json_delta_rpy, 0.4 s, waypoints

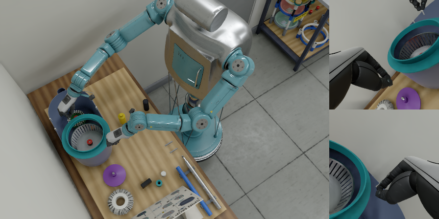R 697 -259 270, 20 1 -98, 98 -1 20, 0, tips 14 37 124, 18 48 125, 7 44 68. L 621 16 272, 16 -6 -99, -91 37 -17, 0, tips 15 -41 125, 16 -53 126, 6 -43 74. Base. Camera 833 634 1775, -30 -34 -89, -73 68 -2

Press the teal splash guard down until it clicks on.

{"right": {"position": {"x": 6.7, "y": 7.8, "z": -23.7}, "rotation": {"roll": -0.3, "pitch": -0.6, "yaw": 1.5}, "thumb": {"thumb_x": 0.0, "thumb_y": 3.3, "thumb_z": -1.0}, "index": {"index_x": -0.5, "index_y": 1.4, "index_z": 0.1}, "middle": {"middle_x": 0.0, "middle_y": -0.1, "middle_z": 0.0}}, "left": {"position": {"x": 47.0, "y": -47.9, "z": -22.5}, "rotation": {"roll": -0.8, "pitch": -1.7, "yaw": 1.2}, "thumb": {"thumb_x": 0.0, "thumb_y": -5.9, "thumb_z": -1.6}, "index": {"index_x": 1.1, "index_y": 6.6, "index_z": -1.7}, "middle": {"middle_x": 0.0, "middle_y": -0.1, "middle_z": -4.3}}, "base": {"forward": -0.1, "left": 0.1, "turn_left": 0.0}}
